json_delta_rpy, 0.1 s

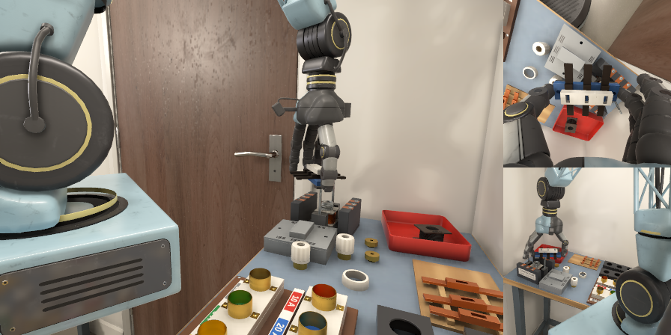R 531 32 151, 1 2 -100, 47 88 2, 110, tips 0 -69 176, 30 95 176, 0 65 178, -30 96 176. Camera 88 -397 264, 53 83 -17, 84 -54 0

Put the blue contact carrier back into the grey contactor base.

{"arm": {"position": {"x": 12.9, "y": 4.2, "z": 0.6}, "rotation": {"roll": 0.1, "pitch": 0.2, "yaw": -7.1}, "grip": 0.63}}
